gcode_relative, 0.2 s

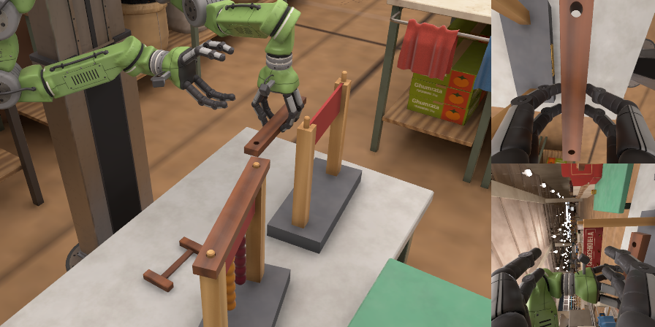R 427 -75 335, 99 10 1, 1 1 -100, 96, tips 18 -56 147, 18 56 147, -18 56 147, -18 -57 147. L 494 44 185, 1 0 -100, -99 -10 -1, 29, tips 19 23 146, 18 -22 146, -18 -22 146, -18 23 146. Base. Camera 1057 -936 873, -45 67 -59, 83 55 -1

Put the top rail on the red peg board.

T1 G91 G1 X0.0 Y0.0 Z0.0 A0.0 B0.0 C0.0 S96.5
T2 G91 G1 X21.3 Y-4.9 Z42.6 A0.0 B0.0 C0.0 S14.5
